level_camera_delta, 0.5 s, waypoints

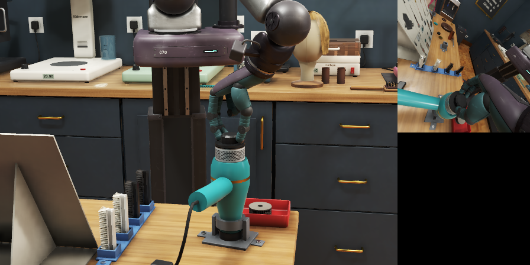R 53 284 1088, 0 100 0, -74 0 67, 27, tips 15 24 124, 24 67 126, 5 66 125, -10 43 56, -22 42 51. Base. Camera 497, 0 25 97, 100 2 0

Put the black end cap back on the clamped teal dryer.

R500499499500453500521t500493500i500512499m501512500r500496505l501498506 B500500500
